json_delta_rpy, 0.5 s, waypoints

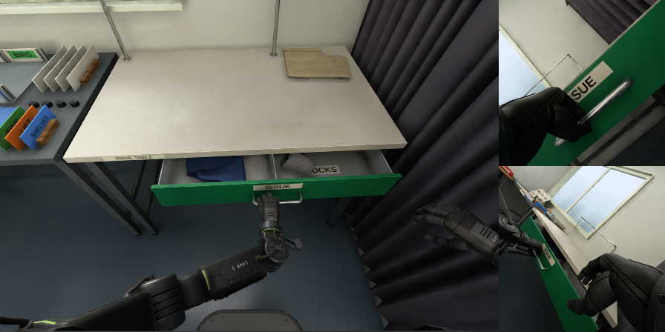R 324 -394 860, 43 27 -86, 66 55 50, 34, tips 13 16 104, 17 63 106, 3 63 105, -10 63 102, -23 64 92. L 491 -75 677, 68 0 -73, -73 0 -68, 0, tips 13 -31 104, 17 -41 105, 3 -41 103, -10 -41 102, -24 -44 92. Base. Head 0 53. Camera 127 -3 1353, 60 0 -80, 0 -100 0

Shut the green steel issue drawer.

{"right": {"position": {"x": 0.5, "y": 0.0, "z": -0.1}, "rotation": {"roll": 0.3, "pitch": -0.1, "yaw": 0.1}, "thumb": {"thumb_x": 0.1, "thumb_y": 0.2, "thumb_z": 0.7}, "middle": {"middle_x": 0.0, "middle_y": -0.3, "middle_z": 0.7}, "little": {"little_x": 0.0, "little_y": -0.2, "little_z": -0.1}}, "left": {"position": {"x": 72.9, "y": 4.2, "z": 2.8}, "rotation": {"roll": 0.3, "pitch": 0.0, "yaw": -0.3}, "thumb": {"thumb_x": 1.9, "thumb_y": -16.7, "thumb_z": -6.2}, "index": {"index_x": 0.0, "index_y": 4.1, "index_z": -1.1}, "middle": {"middle_x": 0.0, "middle_y": 0.1, "middle_z": 0.0}, "ring": {"ring_x": 0.0, "ring_y": 1.7, "ring_z": -1.0}, "little": {"little_x": 1.0, "little_y": 2.0, "little_z": -1.0}}, "base": {"forward": 0.1, "left": 0.0, "turn_left": 0.0}}
